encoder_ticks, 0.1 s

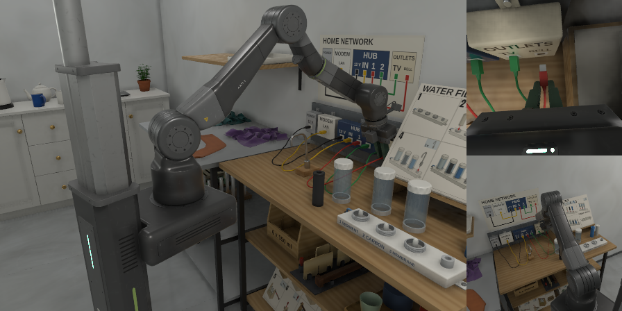R joints 20 58 61 2 40 -4, 702 -303 910, 33 -10 -94, -29 -96 0, 14. Torso joints 494. Base. Camera -503 -806 1344, 66 68 -33, 71 -71 -3
2279,2712,2745,2066,2502,1998,14,494,0,0,2048

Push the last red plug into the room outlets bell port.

2279,2718,2732,2066,2509,1999,0,494,0,0,2048
